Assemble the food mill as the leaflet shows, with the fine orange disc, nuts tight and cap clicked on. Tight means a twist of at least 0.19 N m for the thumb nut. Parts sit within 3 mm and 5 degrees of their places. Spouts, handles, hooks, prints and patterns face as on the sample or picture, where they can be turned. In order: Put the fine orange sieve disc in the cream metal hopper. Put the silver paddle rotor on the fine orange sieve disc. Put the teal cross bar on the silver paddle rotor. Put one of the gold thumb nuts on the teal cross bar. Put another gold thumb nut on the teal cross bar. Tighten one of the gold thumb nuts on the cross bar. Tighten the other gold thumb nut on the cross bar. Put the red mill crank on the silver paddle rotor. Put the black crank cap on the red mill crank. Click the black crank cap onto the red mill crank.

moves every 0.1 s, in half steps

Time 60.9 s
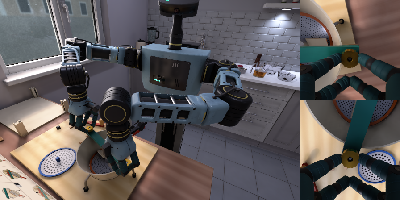C530 R441601360500600500449500414019t518483630i519518630m481504625r481494626e415540431 L485601316500600500565500424019t519517630i519482631m481494626r481506626e560553333

R521496520499664502500t500518494i500473488m500487494r500513494 L492498525500664500500t500488496i500521492m500506498r500494498
R524496515499664502500t500516494i500475489m500489495r500511495e502490501 L497498528500664500500
R527498509499666502500t500515495i500477491m500491496r500509496e503490495 L501498528500664500500i500519493m500505498r500495498
R529498506500666500500t500513495i500480492m500494497r500507497e505486489 L509498527500664500500t500489496i500518493m500504498r500496498
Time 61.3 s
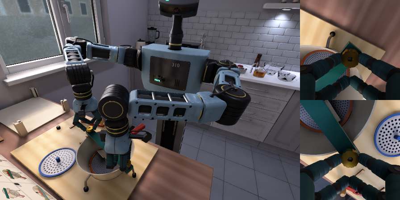C530 R445601362499600500401499485020t518483630i519518631m481504626r481493627e415539432 L484601320500600500484500401020t519518630i519482631m481494627r481506627e559553333

R528498499500666500500t501511496i500483493m500496498r500504498e506484488 L514498525500664500500t500490497i500516494m500502499r500497499
R528498494498664499500t501509497i500485495m500498499r500502499 L518498523500664500500i500515495m500501500r500498500
R526498489499664502500i500487496m500499500r500501500 L522498518500664500500t500491498i500514495r500499500
R522498484499664502500t500508498m500499500r500501500 L527498514500664500500i500513496m500501500r500499500
